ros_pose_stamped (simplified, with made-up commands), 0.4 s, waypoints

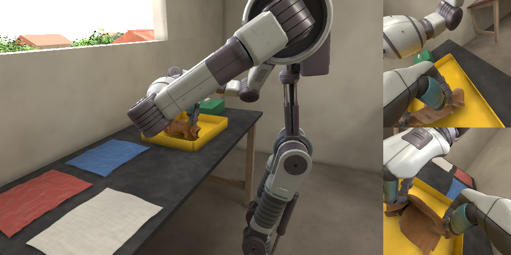R 571 -275 106, -1 0 -100, 24 97 0, 0, tips 22 50 153, 29 68 153, 6 63 154. L 415 -235 106, -1 0 -100, 24 97 0, 0, tips 21 -45 153, 29 -63 155, 6 -64 154. Base. Camera 22 1040 565, 28 -90 -35, -96 -29 -3
right_pose: {position: {x: 0.5708, y: -0.2749, z: 0.1058}, orientation: {x: -0.119, y: -0.993, z: 0.000, w: 0.005}}
right_gripper: {position: 0.0000}
right_thumb: {thumb_x: 0.0217, thumb_y: 0.0496, thumb_z: 0.1530}
right_index: {index_x: 0.0292, index_y: 0.0678, index_z: 0.1535}
right_middle: {middle_x: 0.0062, middle_y: 0.0628, middle_z: 0.1539}
left_pose: {position: {x: 0.4147, y: -0.2354, z: 0.1060}, orientation: {x: -0.122, y: -0.992, z: 0.001, w: 0.004}}
left_gripper: {position: 0.0000}
left_thumb: {thumb_x: 0.0209, thumb_y: -0.0447, thumb_z: 0.1529}
left_index: {index_x: 0.0291, index_y: -0.0631, index_z: 0.1547}
left_middle: {middle_x: 0.0062, middle_y: -0.0636, middle_z: 0.1537}
base: {forward: 0.0000, left: 0.0000, turn_left: 0.000}

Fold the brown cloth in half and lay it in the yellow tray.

right_pose: {position: {x: 0.5754, y: -0.2657, z: 0.0981}, orientation: {x: -0.111, y: -0.994, z: -0.003, w: 0.001}}
right_thumb: {thumb_x: 0.0241, thumb_y: 0.0723, thumb_z: 0.1437}
right_index: {index_x: 0.0289, index_y: 0.0559, index_z: 0.1486}
right_middle: {middle_x: 0.0069, middle_y: 0.0558, middle_z: 0.1500}
left_pose: {position: {x: 0.4164, y: -0.2285, z: 0.0971}, orientation: {x: -0.114, y: -0.993, z: 0.001, w: 0.004}}
left_thumb: {thumb_x: 0.0241, thumb_y: -0.0683, thumb_z: 0.1443}
left_index: {index_x: 0.0287, index_y: -0.0464, index_z: 0.1474}
left_middle: {middle_x: 0.0066, middle_y: -0.0572, middle_z: 0.1504}
base: {forward: 0.0000, left: -0.0001, turn_left: 0.000}
